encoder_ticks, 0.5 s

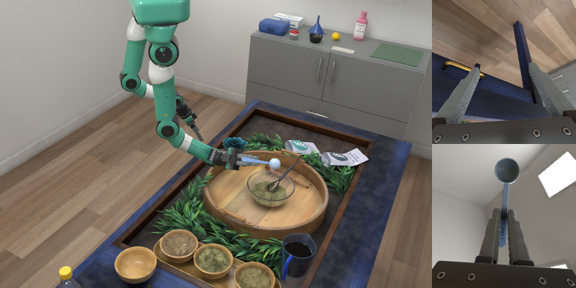R joints 11 -5 63 48 78 17, 272 -436 1030, 37 -82 44, 28 55 79, 11. L joints 0 -22 90 0 -39 0, 238 200 755, 48 0 -88, 0 100 0, 80. Torso joints 386. Base. Camera -253 -1595 1941, 26 79 -56, 96 -29 4
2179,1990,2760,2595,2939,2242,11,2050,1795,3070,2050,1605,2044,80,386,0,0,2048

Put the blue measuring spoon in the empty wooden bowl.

2305,2002,2919,2753,2935,2229,0,2050,1795,3070,2049,1605,2045,80,386,0,0,2048
